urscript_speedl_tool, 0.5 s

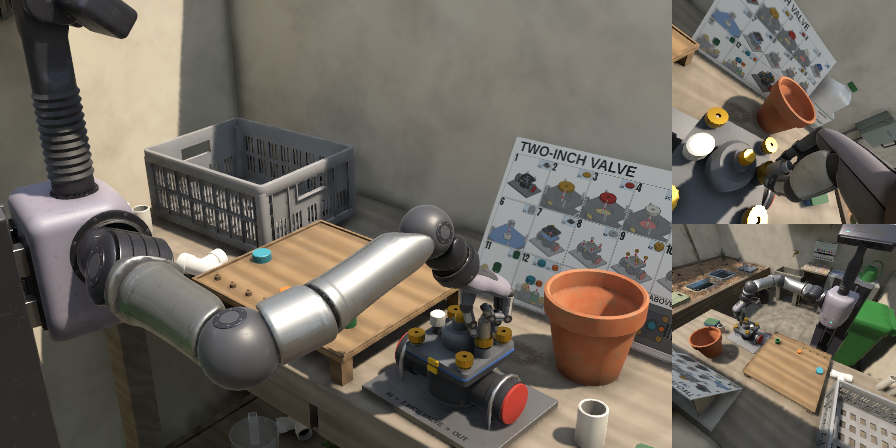R 187 619 964, 0 100 0, 95 0 32, 6, tips 13 26 105, 12 54 106, 5 36 61, -8 34 55. Base. Camera 768, -2 42 91, 100 4 0

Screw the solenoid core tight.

speedl(in_tool([-0.001, 0.002, 0.003, 0.02, -0.01, 1.77]), a=5)
rq_move(255)
set_thumb([0.003, 0.029, -0.012])
set_index([0.006, -0.035, -0.014])
set_middle([0.000, 0.001, -0.011])
set_ring([0.000, 0.000, -0.006])
set_base([0.000, 0.000, 0.000])
